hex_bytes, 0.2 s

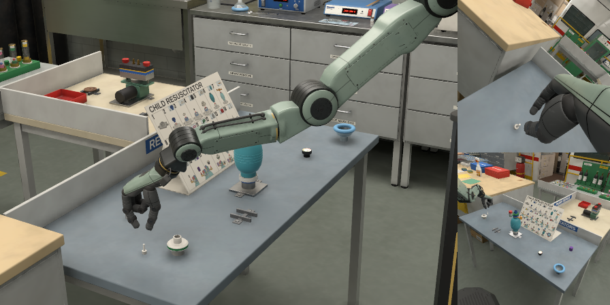R -242 903 1676, 0 100 0, -93 0 35, 6, tips 19 38 148, 21 75 150, 8 52 90, -13 49 80. Base. Camera 994, -1 39 92, 100 2 0

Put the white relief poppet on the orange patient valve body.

801800898800800800F12800800800800800800800800800800800800800800800
